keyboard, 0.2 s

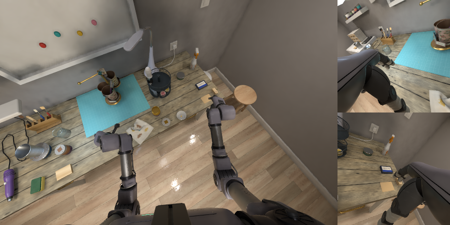R 294 728 332, -6 99 10, 21 -8 97, 96, tips 15 -12 123, 26 105 124, 5 106 125, -11 40 66, -27 37 59. L -364 702 118, 0 99 14, 98 3 -19, 96, tips 15 12 123, 26 -105 124, 5 -106 125, -11 -40 71, -27 -37 63. Base. Camera 976, 0 93 36, 100 0 0

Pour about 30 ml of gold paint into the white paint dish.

L> ring 0 0 -1 little 0 0 -1
